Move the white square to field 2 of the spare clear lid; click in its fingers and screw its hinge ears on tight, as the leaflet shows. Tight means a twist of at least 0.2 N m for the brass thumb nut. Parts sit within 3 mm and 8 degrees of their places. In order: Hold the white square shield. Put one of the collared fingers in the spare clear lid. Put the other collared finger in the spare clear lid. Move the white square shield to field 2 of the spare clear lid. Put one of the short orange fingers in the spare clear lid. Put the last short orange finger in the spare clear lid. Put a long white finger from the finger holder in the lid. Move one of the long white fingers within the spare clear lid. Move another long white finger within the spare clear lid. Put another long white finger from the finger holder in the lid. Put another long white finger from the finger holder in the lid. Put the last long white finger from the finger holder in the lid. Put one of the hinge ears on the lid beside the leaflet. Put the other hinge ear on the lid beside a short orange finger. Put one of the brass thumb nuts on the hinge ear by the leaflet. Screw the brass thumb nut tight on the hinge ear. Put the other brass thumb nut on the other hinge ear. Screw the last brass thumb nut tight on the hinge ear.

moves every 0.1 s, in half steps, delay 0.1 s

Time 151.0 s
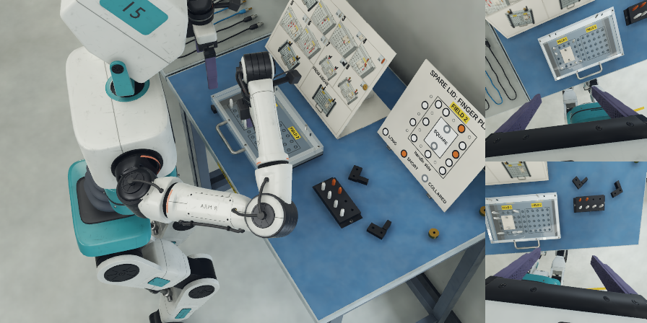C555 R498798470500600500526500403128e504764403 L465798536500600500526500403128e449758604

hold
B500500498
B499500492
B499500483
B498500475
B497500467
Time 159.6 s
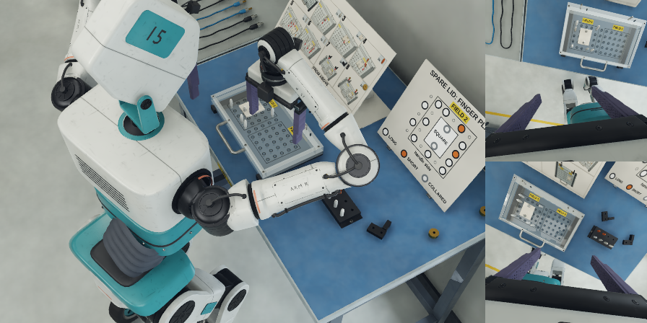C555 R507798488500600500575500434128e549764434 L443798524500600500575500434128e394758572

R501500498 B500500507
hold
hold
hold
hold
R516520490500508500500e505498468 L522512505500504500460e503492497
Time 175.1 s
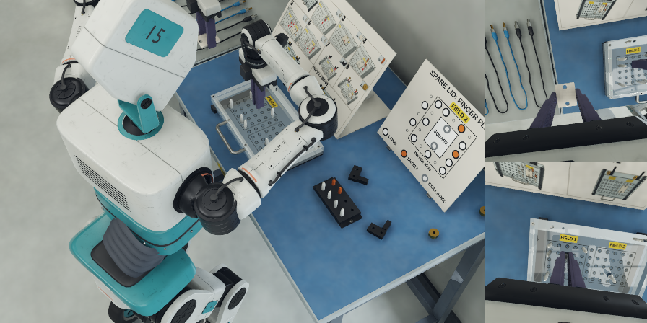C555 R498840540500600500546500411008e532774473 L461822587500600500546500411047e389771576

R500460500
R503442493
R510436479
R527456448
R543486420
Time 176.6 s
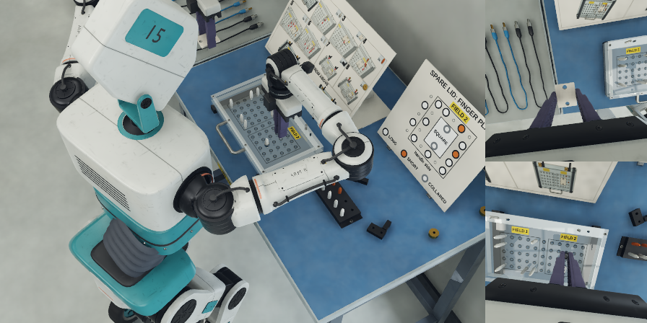C555 R513838511500600500546500411008e548774445 L461822587500600500546500411047e389771576

hold
hold
hold
R500508500
R500514502
R500516502
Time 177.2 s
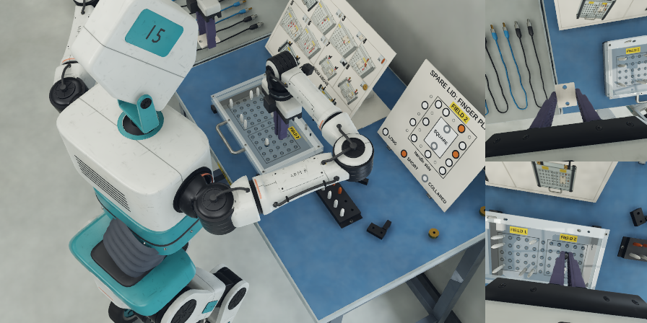C555 R513840511500600500546500411008e549775445 L461822587500600500546500411047e389771576

hold
R500504500
R500500500
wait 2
R500498502500500500514
R500498502500500500507
hold
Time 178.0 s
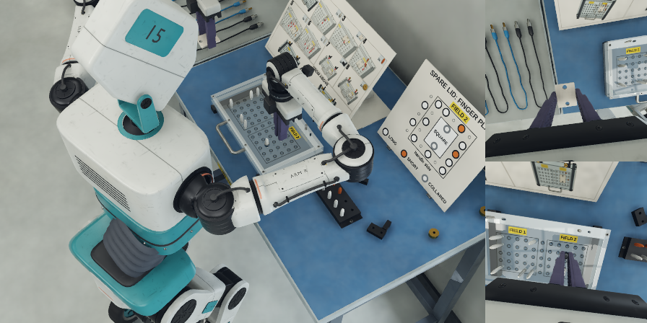C555 R513840511500600500546500411008e549775445 L461822587500600500546500411047e389771576

hold
R500500500
hold
hold
R500478498
R501454496 L501500498
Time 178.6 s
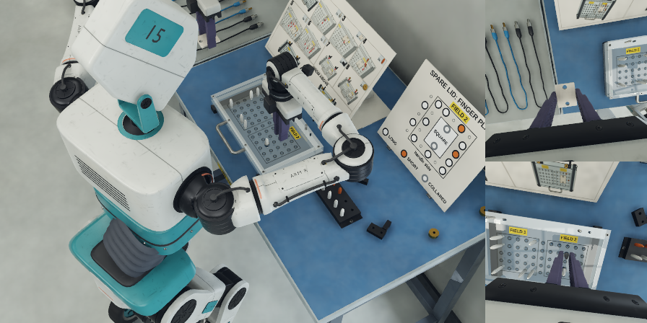C555 R513837511500600500546500411015e548774445 L461822587500600500546500411047e389771576

R514444482 L513502478
R533450464500500500503 L526504455
R554470440 L540506435
R566490423e518502403 L547506421
R572500415498500500500 L552506414
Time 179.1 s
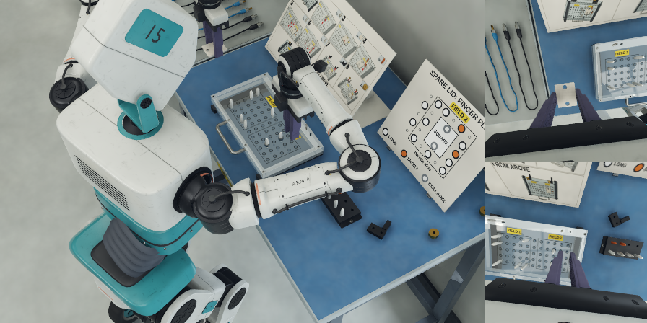C555 R525828496500600501546501411018e552771429 L470823571499600500546501411047e396771575

R572502415 L552506414
R573500417 L552508414
R573500417 L553508411e559492482
R568500420 L553508411e562490477
R561502428 L554508413e563492473
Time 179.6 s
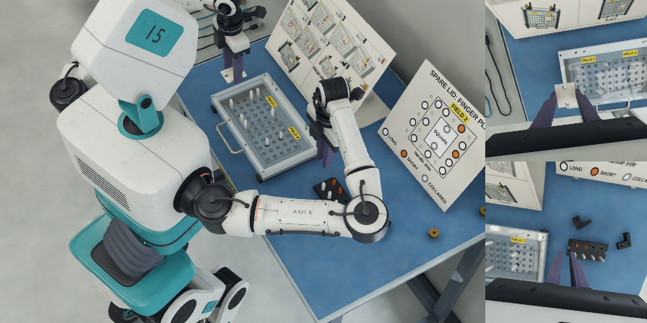C555 R543828476499600501546501411018e551776402 L483825550499600500546500411047e413769570

R547500446 L552508414
R531500466 L552508414
R517500484 L552508414
L552508414
R500500500 L554506413
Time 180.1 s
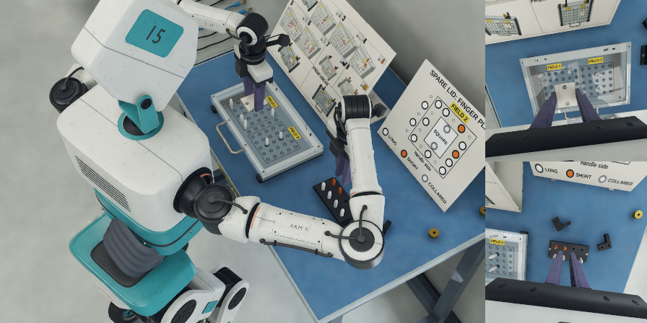C555 R550828467500600500546500411018e548778394 L497827526499600500547500411047e432769559

L552508416
L544516426
R500500500 L534526443
L519532469
L506532490
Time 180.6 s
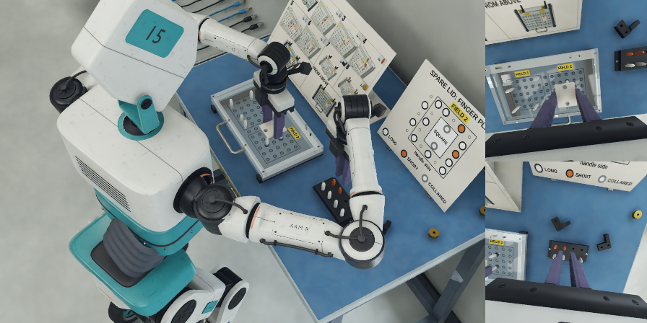C555 R550828467500600500546500411018e548778394 L508834508499600500546500411047e444771547

L500520500
hold
hold
hold
L500508500
L500518500
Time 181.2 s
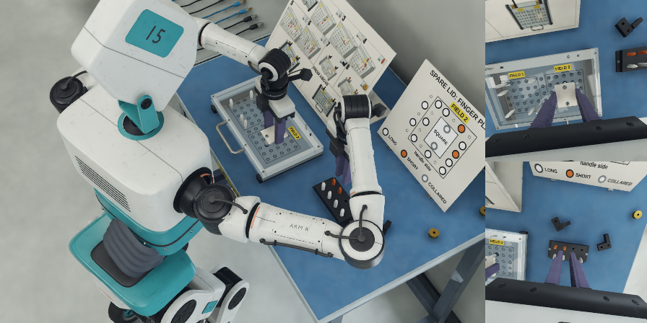C555 R550828467500600500546500411018e548778394 L508836508500600500546500411047e444772548

L500522500
L500518500
L500510500
hold
hold
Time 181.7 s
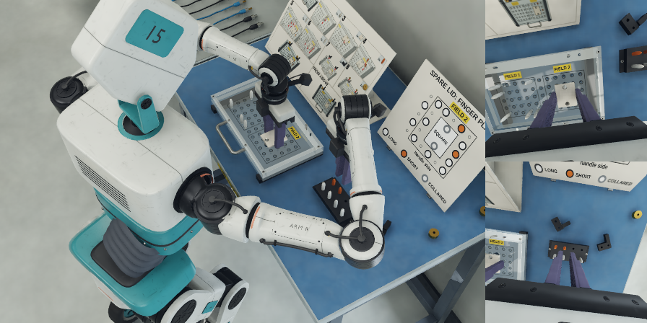C555 R550828467500600500546500411018e548778394 L508840508500600500546500411047e444774548

L500504500
L500510500
L500512500
L500510500
L500506500
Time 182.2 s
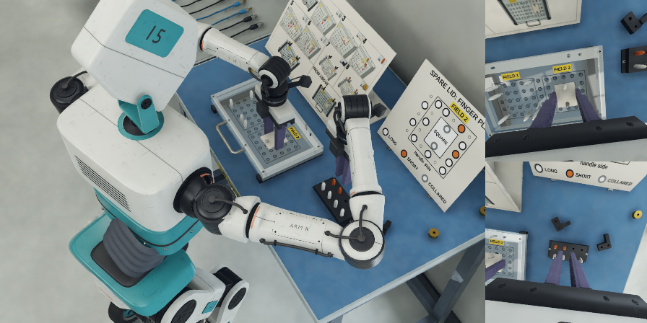C555 R550828467500600500546500411018e548778394 L508842508500600500546500411047e445776548

hold
hold
L500502500500500500515
L500502500500500500509
hold
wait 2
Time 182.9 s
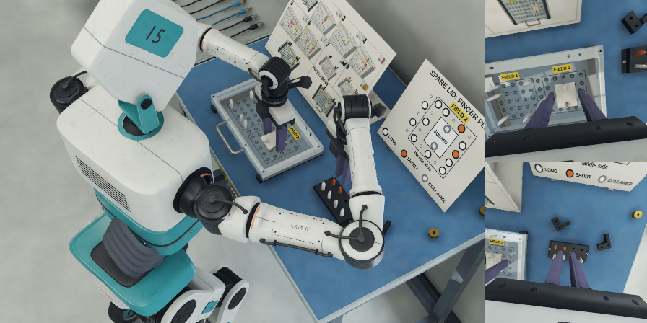C555 R550828467500600500546500411018e548778394 L508842508500600500546500411057e445776548

hold
hold
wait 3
L500480500
L499458502
L491448514
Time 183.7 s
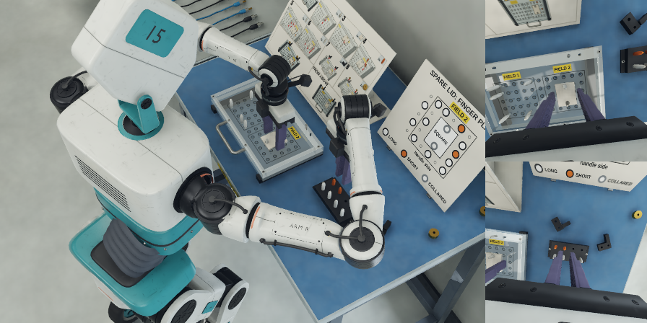C555 R550828467500600500546500411018e548778394 L508836509500600500546500411056e444774548

L481448533
L465464560
R497500505 L452480583
R489506525 L444488593500500500500
R482516545 L442490594
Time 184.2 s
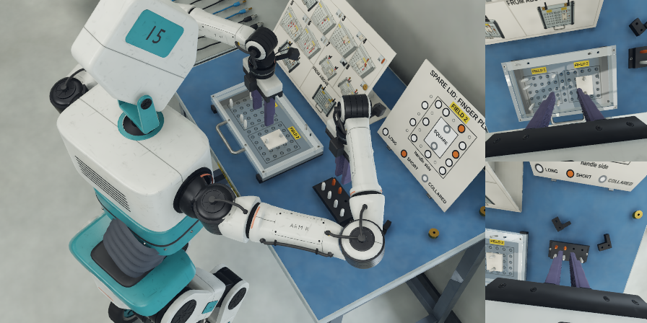C555 R549829469500600500546500411018e549778396 L498829526501600500546500411056e431770560

R483534541 L442490596
R488546526e505504519 L444490595e427494540
R495544512e501502506 L444488593
R499534504e500504500 L442488594
R500520500e500506498 L442488594
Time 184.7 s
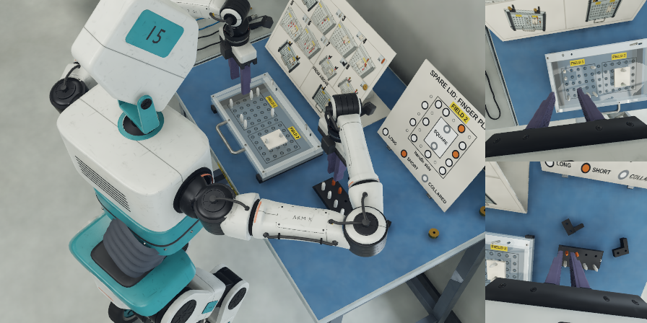C555 R547839476500600500546500411018e551779401 L482826552501600500546499411056e410770572

Re500502498 L444488593
L444488595
L444490595
L447490589
L453490579
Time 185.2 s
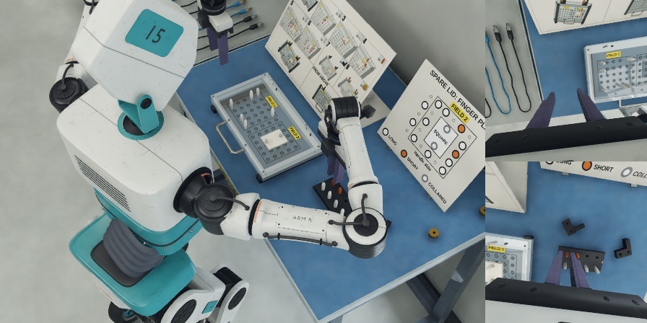C555 R547840476500600500546500411018e551779401 L465823580500600499546499411056e393771576

L465492560
L476496538
L488498519
hold
hold
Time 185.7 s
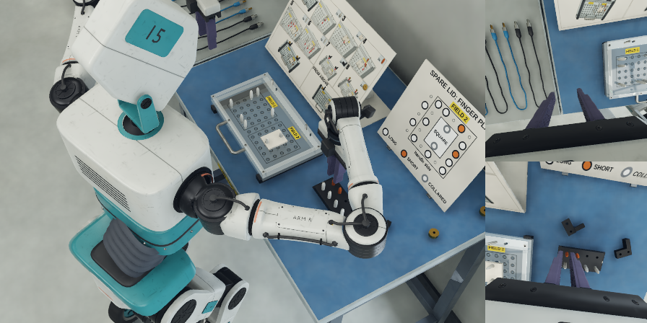C555 R547840476500600500546500411018e551779401 L461822587500600500546500411056e389772576

hold
hold
R500510500
R500520498
R501524496
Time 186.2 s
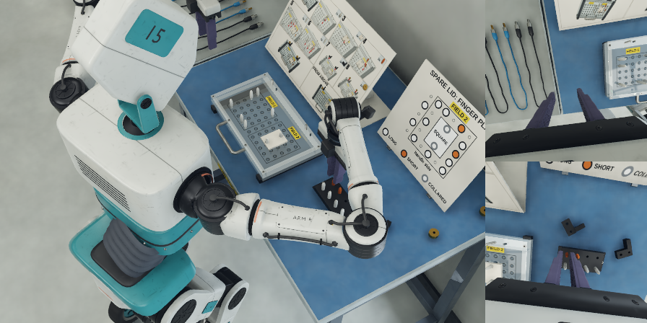C555 R547843475500600500546500411018e551780401 L461822587500600500546500411056e389772576

R501522498
hold
R500504500
hold
R500500500500500500482
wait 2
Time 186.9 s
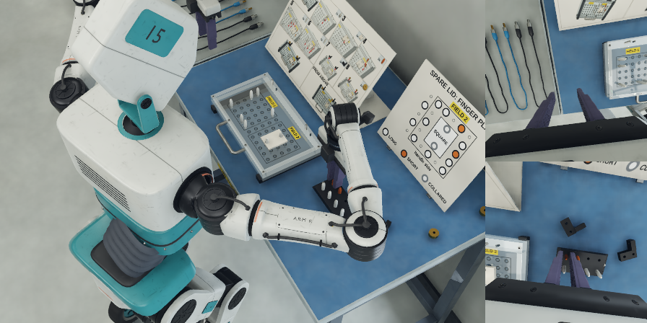C555 R547845475500600500546500411018e550781400 L461822587500600500546500411056e389772576

hold
hold
hold
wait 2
R500480500
R500458500
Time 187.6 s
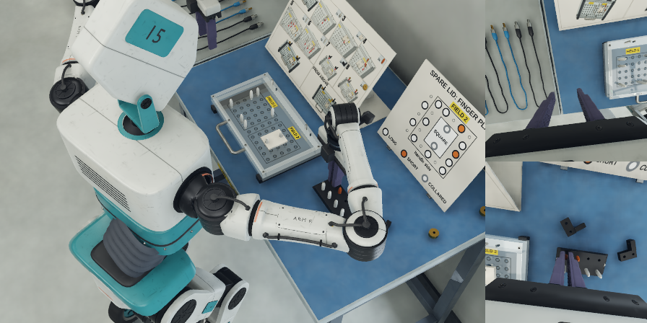C555 R547843475500600500546500411008e550780400 L461822587500600500546500411056e389772576

R500436500
R495428505
R474444531
R453468560
R440488578
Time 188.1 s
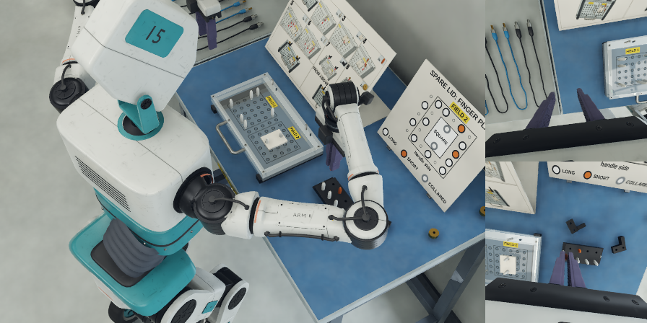C555 R542829482500600500546500411008e552775409 L461822587500600500546500411056e389772576

R435498583e503480592
R434500585e496478596
R434502585
R439514574
R451528561
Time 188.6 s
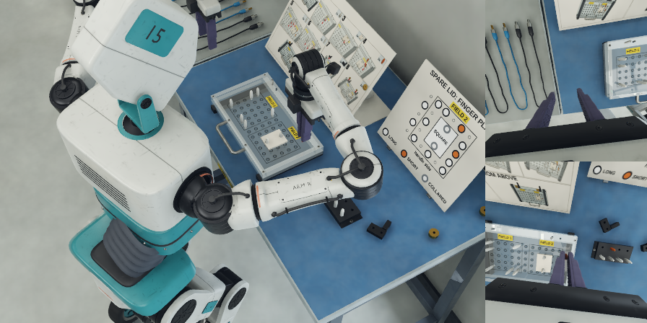C555 R523830506500600499546499411008e550771435 L461822587500600500546500411056e389772576

R473540535
R493544512
R500536500
R500522498
R500514500
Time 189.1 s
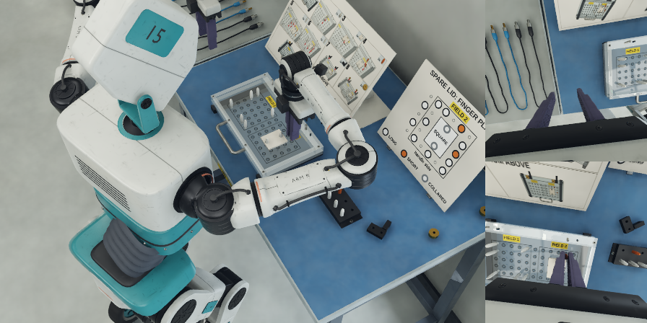C555 R520839509500600500546500411008e550776440 L461822587500600500546500411056e389772576

R502512500
R500508500
hold
hold
R500508500
R500514500
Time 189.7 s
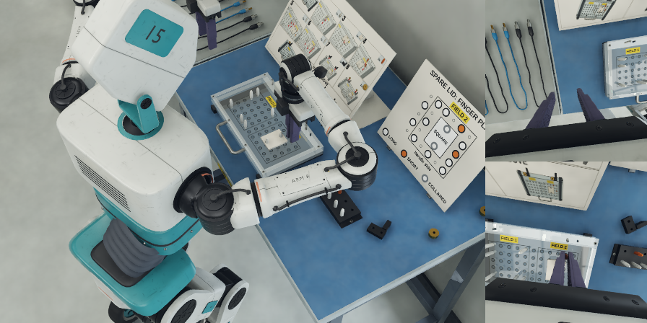C555 R521840509500600500546500411008e550776440 L461822587500600500546500411056e389772576

R500516500
R500514500
R500504500
R500500500
R500498500
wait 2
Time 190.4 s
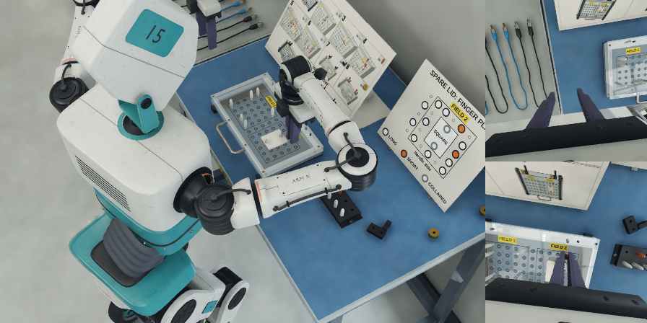C555 R521842509500600500546500411008e550777440 L461822587500600500546500411056e389772576

R500498500500500500515
R500498500500500500507
hold
hold
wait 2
R500490500
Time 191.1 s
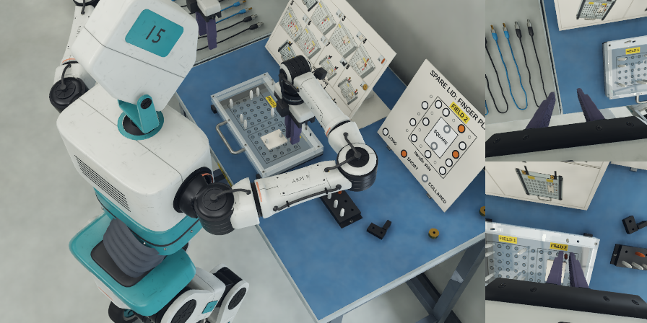C555 R521841509500600500546500411015e550777440 L461822587500600500546500411056e389772576

R500470500
R504456493500506500500
R514450480500520500500
R526462463500538500503e506480457
R539482448500558500500e510490438
